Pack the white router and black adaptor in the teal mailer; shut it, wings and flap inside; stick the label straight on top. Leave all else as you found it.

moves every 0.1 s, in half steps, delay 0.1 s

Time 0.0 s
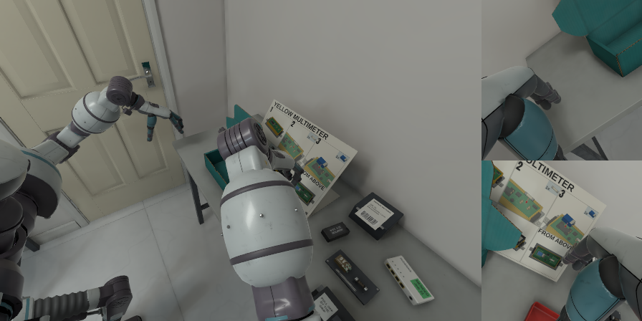C543 R526627355499600500588500548119t521486652i530630654m506630655e519609234 L416649452500600500412500452119t521513652i530370654m506370654e299659436

hold
R510490475500502500500t500503501i500497501m500496500
R525476439500506500500t500507501i500493501m500493500
R535466415500508500500t500510501i500490501m500490500
R536464409500508500500t500511500i500490500m500489500e484486421
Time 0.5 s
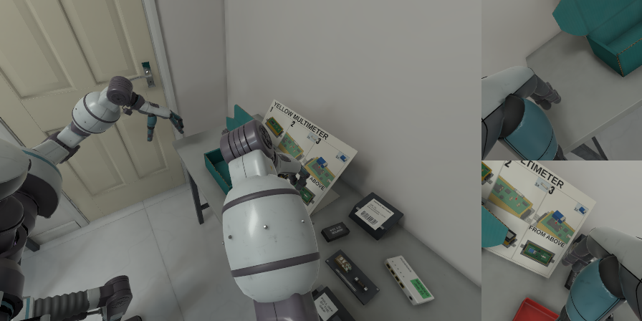C543 R530624347500600500589500545112t521492653i530624655m506625654e519609229 L416649452500600500412500452119t521513652i530370654m506370654e299660436

R538464410500508500500t500510500i500490500m500489500e481486421
R537464411500508500500t500510500i500490500m500489500e478484426
R537466411499508502500t500506500i500496500m500495500
R537464411500510500500t500506500i500497500m500495500
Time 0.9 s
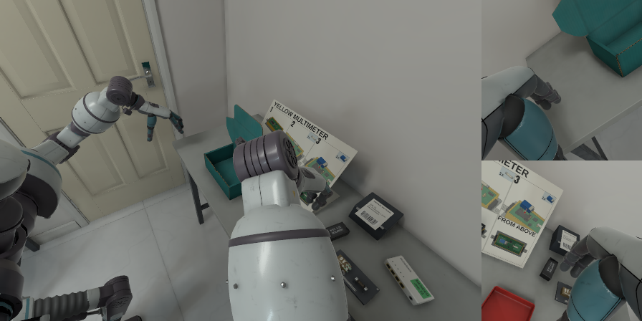C543 R538616327500600500592500540086t522505653i530611655m506611654e515606211 L416649452500600500412501452119t521513652i530370654m506370654e299660436

R537466411498508499500t500501500i500501500m500499500
R537464411498508499500t500508500i500495500m500497500e473488437
R537466411499508502500t500501500i500499500e472486442
R537466411499508502500t500501500i500501500m500499500e471488443
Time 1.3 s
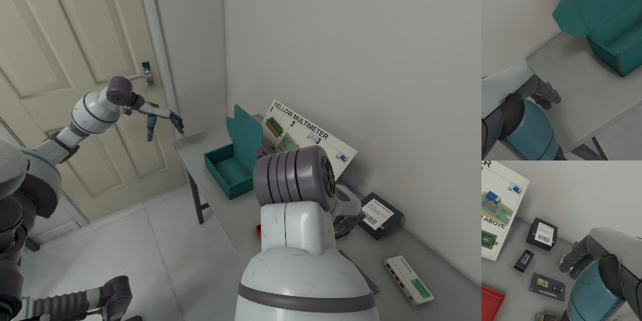C543 R546608307500600500594500534078t522510653i530608655m506608654e509604197 L416649452500600500412500452119t521513652i530370654m506370654e299660436

R537464411500510500500t500498500i500499500
R537464411500510500500
R537466411498508499500i500498500
R537464411498508499500
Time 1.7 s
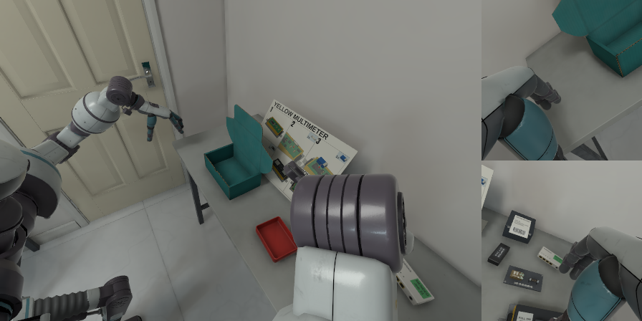C543 R555601288499600500596501527078t522509653i530607655m506608655e503602185 L416649452500600500412500452119t521513652i530370654m506370654e299660436

R535464410498508499500e471488458
R537466411500508500500
R525474435500506500500
R512490472
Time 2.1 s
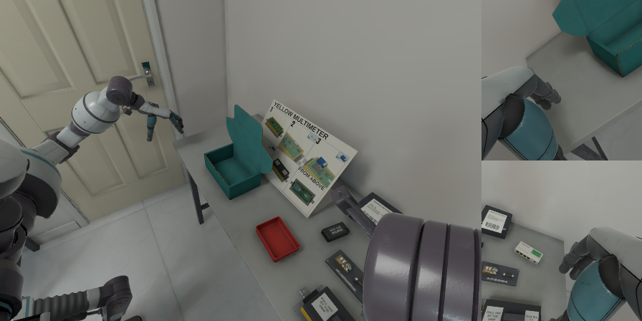C543 R563593269500600501598500522078t521509653i530607655m506608654e497601176 L416649452500600500412500452119t521513652i530370654m506370654e299659436

hold
hold
hold
hold
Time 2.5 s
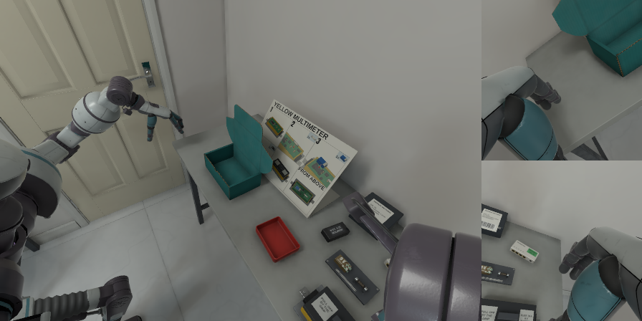C543 R564593268500600500598500521078t522509653i530607655m506608655e496601175 L416649452500600500412500452119t521513652i530370654m506370654e299659436

R530528520496500499500 L500460500t500498501i500502501m500502500
R557556544493500500500 L500430500t500495501i500505501m500506500
R573574556492500502500 L503448502t500492501i500508501m500509500
R573572556491500499500e534516550 L502484501t500490501i500509500m500510500
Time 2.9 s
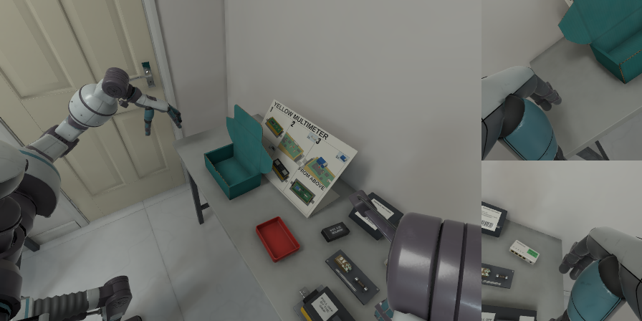C543 R571600273499600497598501521078t521509653i530607655m506608655e499602179 L416640451500600501412501452115t522510653i530375655m506374654e300653440

R570570553491500499500e531510550 Lt500490500i500510500m500510500
R567566551492498497500 Lt500490500i500510500m500511500
R568568552492498497500 Lt500489500i500510500m500511500
R570574553491500499500 Lt500489500i500511500m500511500
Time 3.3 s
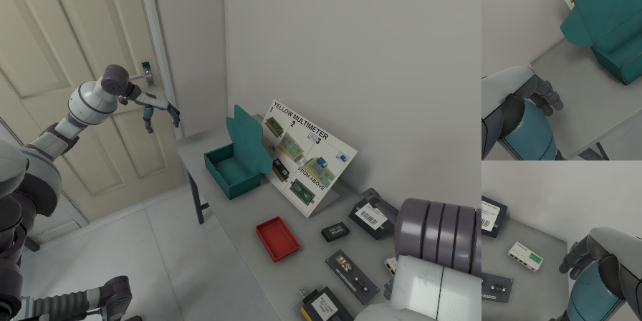C543 R586615284499600490598503522078t521509653i530607655m506608654e506605191 L416639451500600501412500452089t522497653i530388655m506387654e300651441

R572572554492500497500 Lt500489500i500511500m500511500
R570570553492498497500e528512565 Lt500490500i500511500m500511500
R568570552492498497500 Lt500490500i500511500m500511500
R568568552492500497500 Lt500491500i500505500m500505500
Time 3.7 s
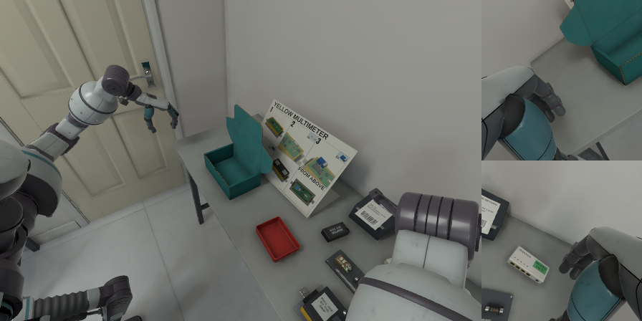C543 R601630295499599484597505522078t521509653i530607655m506608654e513609206 L416639452500600501412500452062t522484653i530402655m506401655e300651441

R570570553492500497500 Lt500498500i500505500m500505500
R565566550492498497500 Lt500498500
R541542533 Lm500501500
Lt500490499i500507499m500503499
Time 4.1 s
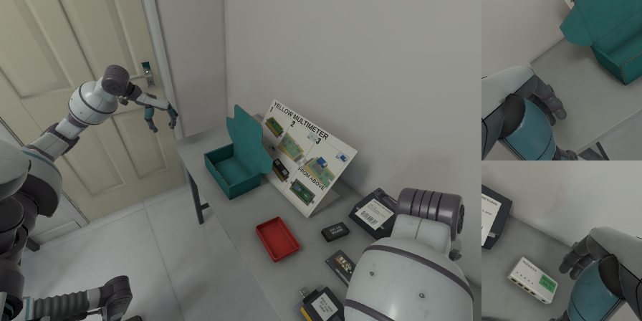C543 R615644306498598478597507522078t522509653i530607655m506608654e518612223 L416639452500600501412500452050t522478653i530408655m506408654e300651441

Lt500498500i501500500m500501500
Li500499500
R504506501
R523530506e503504514
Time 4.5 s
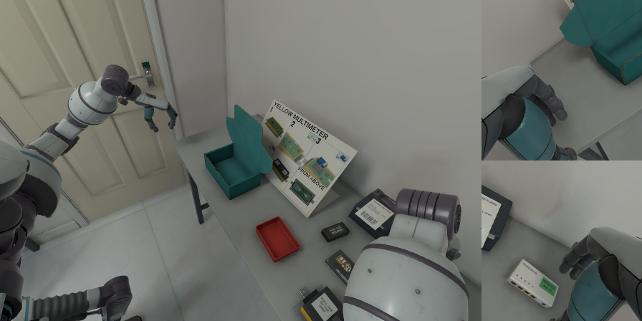C543 R616645306500598479597505523078t521509653i530607655m506608654e518613225 L416639451500600501412500452046t522475653i530409655m506409654e300652441

R539554507e505514528
R546566507e507520536
R546566507501502498500e503522534
R539564507e503522531
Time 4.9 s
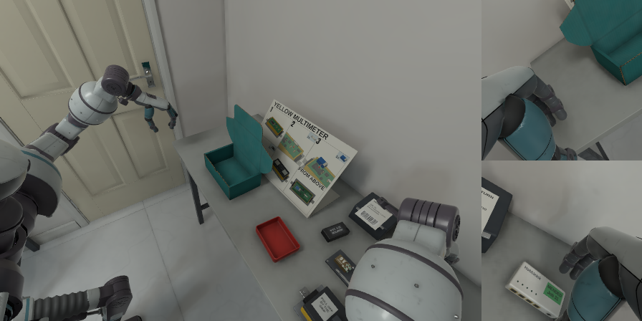C543 R624656308499598478597506522078t521509653i530607655m506608654e519616231 L416639452500600501412500452047t522476653i530409655m506409654e300652441

R530564506
R519560504
R508558503
R503550502
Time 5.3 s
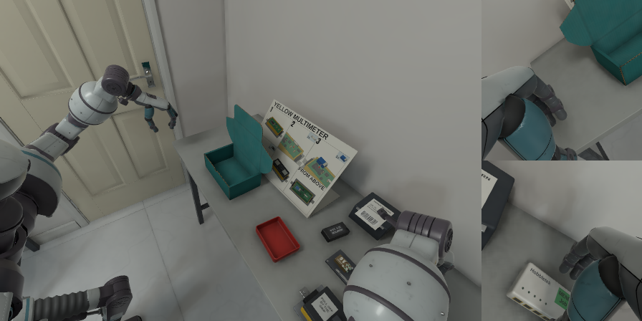C543 R629670309499598479597505522078t521509653i530607655m506608654e519621237 L416639452500600501412500452047t522476653i530409655m506408654e300651441

R503536499
R500520500
hold
hold
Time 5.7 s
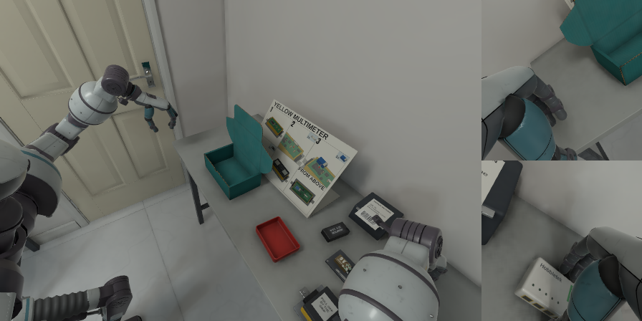C543 R629676309500598479598504522078t521509653i529607655m506608654e519625237 L416639452500600501412500452047t522476653i530409655m506409654e300652441

hold
Rt500502500m500498500
Rt500505500i500496500m500495500
Rt500508500i500493500m500492500
Rt500510500i500489500m500490500
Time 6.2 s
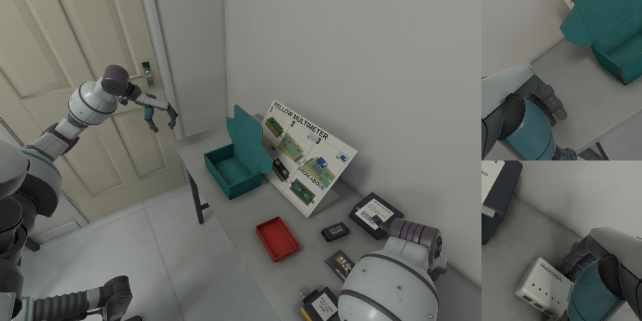C543 R629676309501598479598504522073t522512653i529607655m506604655e519625237 L416639452500600501412500452047t522476653i530409655m506409654e300652441

Rt500511500i500489500m500489500
Ri501489500m500495500
Rt500495500i501495500m500499500
Ri500494500
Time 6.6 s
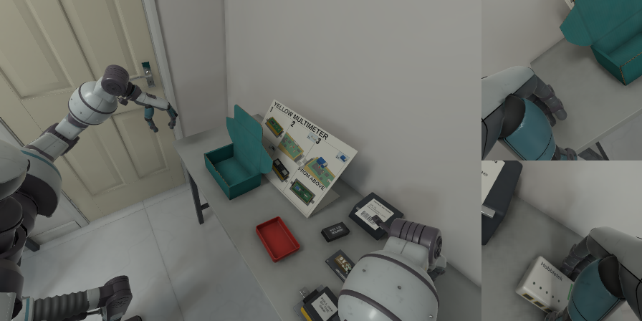C543 R630676309501598479598504522056t522520654i530596655m506596655e519625237 L416639452500600501412500452047t522476653i530409655m506409654e300652441

Rt500506499i500495499m500497499
Rt501523496i500486497m500492498
Rt502536492i500479495m500488497
Rt503536491i500476495m500487497
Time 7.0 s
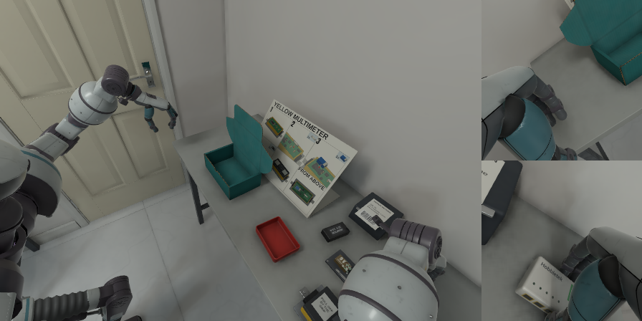C543 R630676309501598479598504522053t522521653i530594654m506594654e519625237 L416639452500600501412500452047t522476653i530409655m506409654e300652441

R498498499m500486497
R498470499t502532493i500477495m500487497
R500440500t502530494i500479496m500488497e505468503
R499420502t502527495i500483497m500490498e505458503
R494418501t501524496i500485498m500491498e505460503
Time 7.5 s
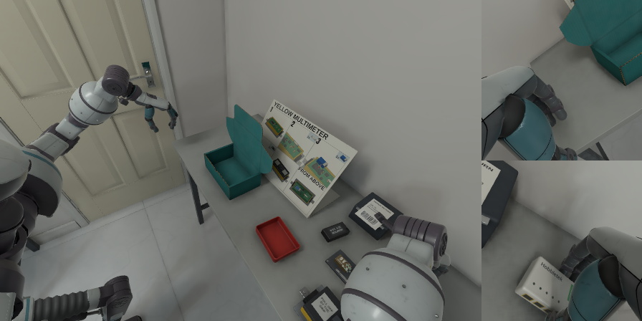C543 R630670309500598479598504522052t522521653i530593654m506594654e519622236 L417639451500600501412500452047t522476653i530409655m506408654e300652441

R485420507499496502500t501521497i500487498m500492498
R474424513499490502500t501518497i500488498m500493498
R449442525500482500500t501517497i500489498
R426460534500474500500t501516497
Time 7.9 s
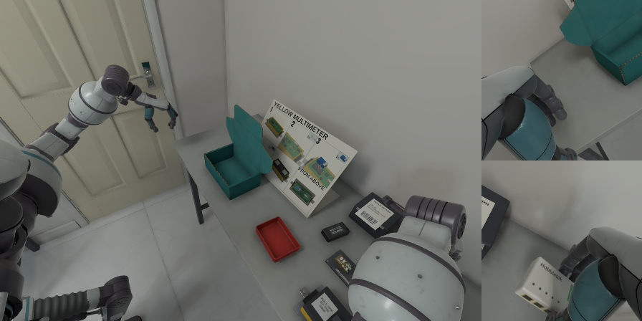C543 R626653310501598479597505525053t522520653i530593655m506594654e520615235 L416639452500600500412500452047t522476653i530409655m506409654e300652441

R412478539499470502500e493500454
R407492543499468502500t501519497i499488498e492502455
R405500546501468503500t501522497i499487498e493506464
R405500546501468503500t501523496i500486497m501492498
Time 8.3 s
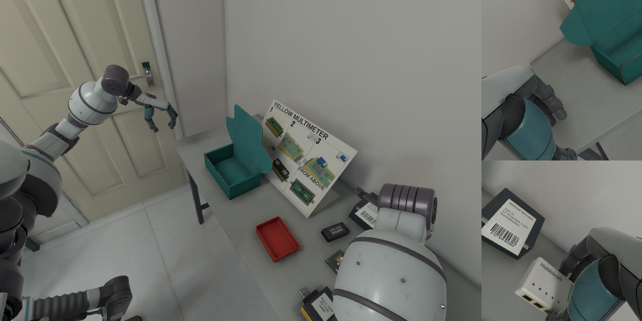C543 R609647318506597479589504545053t522520653i530593655m506593654e518615225 L416639451500600500412500452047t522476653i530409655m506409654e300652441

R405500546501468503500
R404500543501468503500
R403500545501466503500
R405500546501466503500e496504488
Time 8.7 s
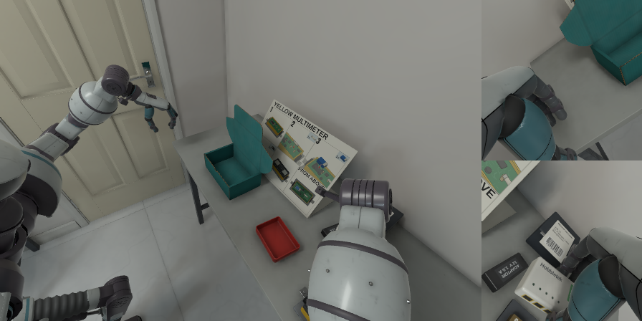C543 R588647328511597481575504566053t521520653i530593654m506593654e517617219 L416639452500600500412500452047t522476653i530409655m506408654e300652441

R405502546499468504500e499500497
R406500545501468503500e500502500
R405500546501468503500e501506503
R403500545501468503500e502506508
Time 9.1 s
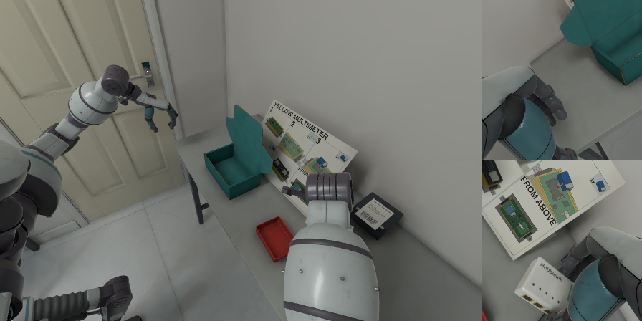C543 R567647338516597484557505582053t521520653i530593654m506593654e516618218 L416639452500600500412500452047t522476653i530409655m506409654e300652441

R403500545501466503500e503506514
R405500546501466503500e503506517
R405500546501468503500e505504521
R405500546501468503500
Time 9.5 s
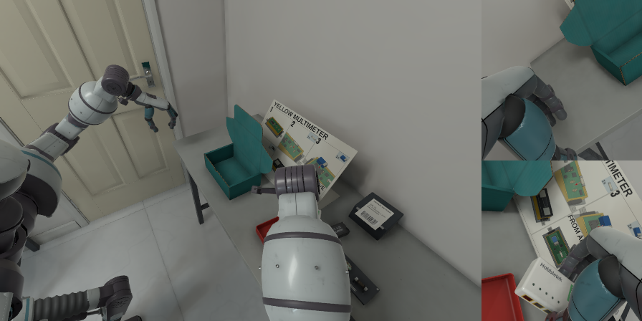C543 R547647348519598488535505594053t521520653i530593654m506593654e517619220 L416639452500600500412500452047t522476653i530409655m506409654e300651441

R407500550499466502500
R409498554499466502500
R415498560501466503500e508502552
R420498566501466503500e508500559
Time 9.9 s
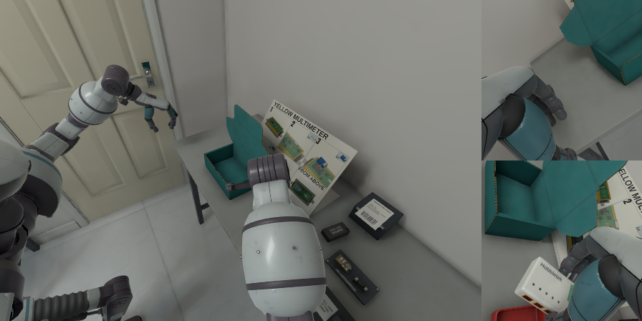C543 R526646358521597492510505599053t521520653i530593654m506593654e518621227 L416639451500600501412500452047t522476653i530409655m506409654e300652441

R429498575499466502500t502522496e508502573
R434498581499466502500e506504579
R443498587502468501500e503504584
R449498588502468501500e499504589
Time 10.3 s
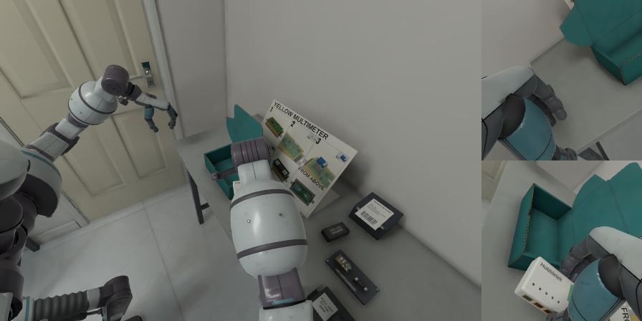C543 R510646374521598497484506599053t522520653i530593654m506593654e520621243 L416639451500600501412500452047t522476653i530409655m506409654e300651441

R450498590500468500500e496502594
R450496590500468500500e491500594
R450498590502468501500e487500593
R452498584502470501500 L500500500
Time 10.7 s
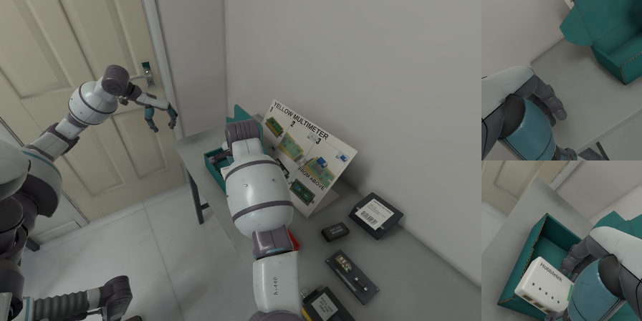C543 R499646394521598503461506592053t522520653i530593654m506593654e519621263 L416639452500600501412500452047t522476653i530409655m506409654e300651441

R469500552500482500500
R490498518
R501498498503500499500
hold
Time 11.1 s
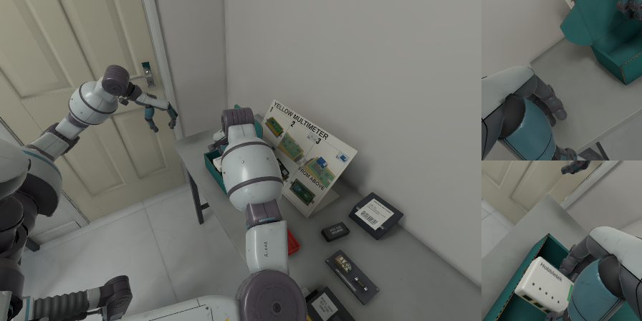C543 R492646406520598505448506585053t522520653i530593654m506593654e516621276 L416639452500600500412500452047t522476653i530409655m506409654e300651441

R504502501
R516520511
R529542518
R529556515
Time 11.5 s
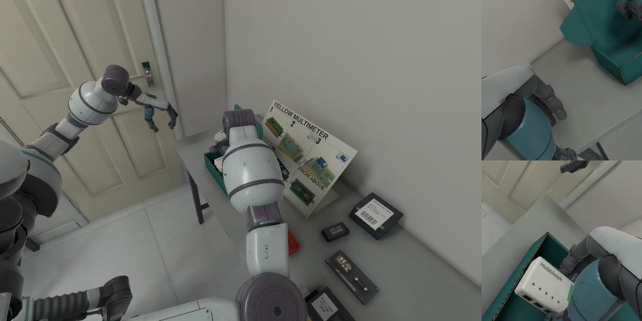C543 R494647407520598507448505585053t522520653i530593654m506593654e516622276 L416639451500600501412500452047t522476653i530409655m506409654e300651441

R518560510
R507562505e497530493
R502564501e497530491
R500564500e497532491
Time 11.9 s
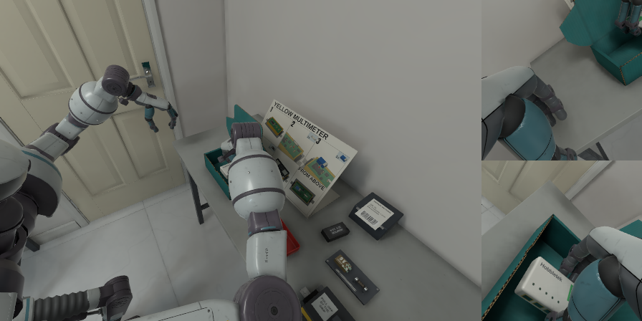C543 R498660409520598506448505585053t522520653i530593654m506593654e515629277 L416639452500600501412500452047t522476653i530409655m506409654e300652441

R500562500e496532492
R500550500
R500536500
R500518500
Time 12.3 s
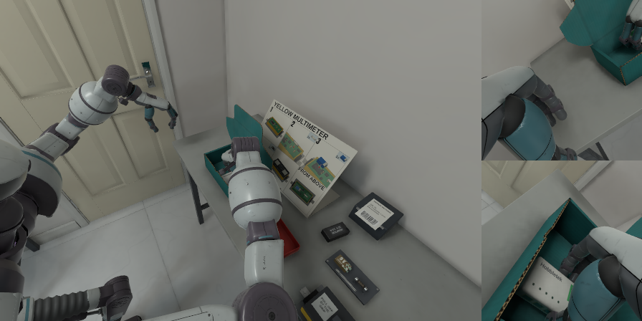C543 R498673409520598506448505585053t522520653i530593654m506593654e514636275 L416639452500600501412500452047t522476653i530409655m506409654e300652441

Rt503523496i499487498
hold
hold
Rt501512498i500493499m500496499
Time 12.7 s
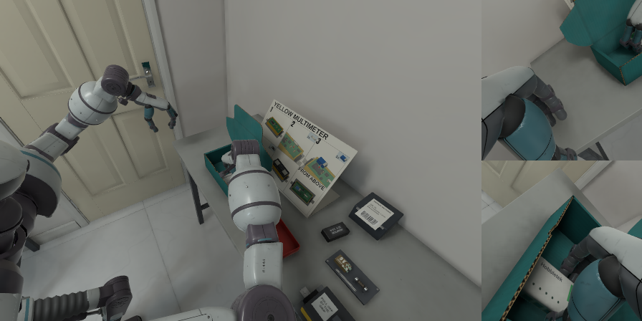C543 R498675409520598507448504585053t523520653i530592654m506593654e514637275 L416639451500600501412500452047t522476653i530409655m506409654e300652441

Rt499500500i501500500m500501500
Rt499500500i500501500
Rt499500500m500501500
Ri500502500m500501500
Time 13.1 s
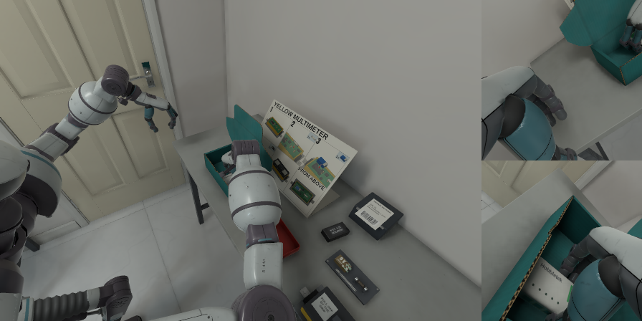C543 R498675409520598507448504585056t522517653i529593654m506594654e514637275 L416639451500600501412500452047t522476653i530409655m506409654e300652441

Rt500500499i500503500m500502500
Rt500497500i500507501m500505500
Ri500509501m500505500
Ri500510501
Rt500501500i501511501
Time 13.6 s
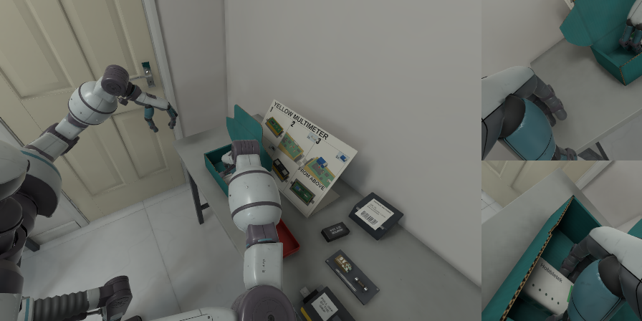C543 R498675409520598507448504585062t522514653i529594654m506599654e514637275 L416639451500600501412500452047t522476653i530409655m506409654e300652441

R499496502i501511501
R499474502i501511501
R500446500i500503500
R500422500i500496500e507454507
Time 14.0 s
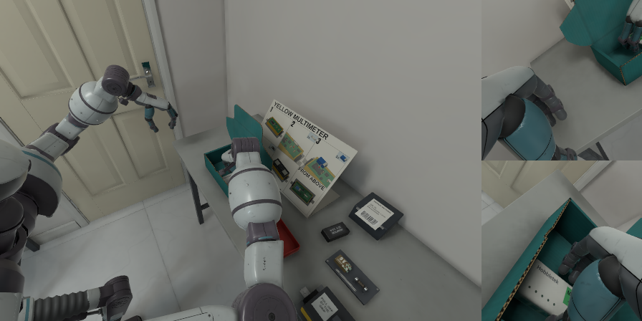C543 R498671409520598507448505585067t522515653i530606655m506600654e514636275 L416639452500600500412500452047t522476653i530409655m506409654e300652441

R498412499i500494500e507448507
R501412496e505452506
R511424481501504503500e508464488
R528440456499508504500e512474462
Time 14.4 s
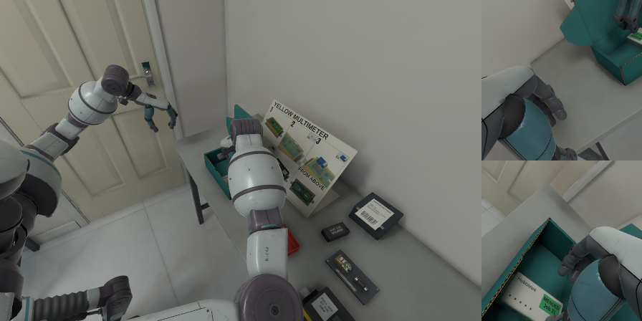C543 R498653408520598507449505586064t522516653i530601655m506600654e515626277 L416639452500600501412500452047t522476653i530409655m506409654e300651441

R541464434499512509500e514488437
R550486418499516509500e514502420
R551500412500518510500e511510410
R553504413500518510500e507510412
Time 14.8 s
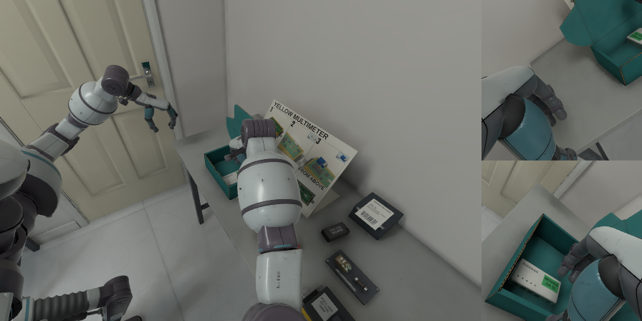C543 R507646393516599505457502590064t522516653i530600655m506600654e518623264 L416639451500600500412501452047t522476653i530409655m506409654e300652441

R553502413498516511500e504506410
R553504410498516511500
R554502411498518511500
R555502414498518511500
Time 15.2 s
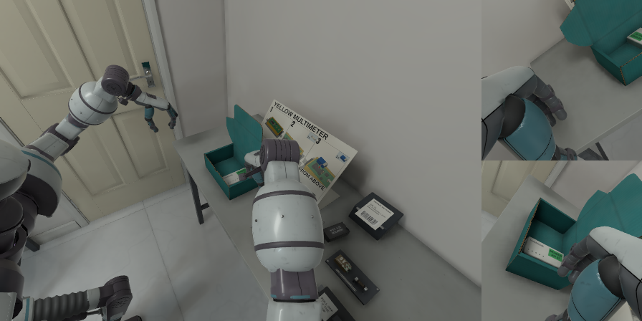C543 R519647374509600503469500595064t522516653i530600655m506600654e519625244 L416639452500600500412501452047t522476653i530409655m506409654e300652441

R560502417499516509500
R568504423498518511500e490500430
R575504430499518512500e491494443
R583504440499518512500
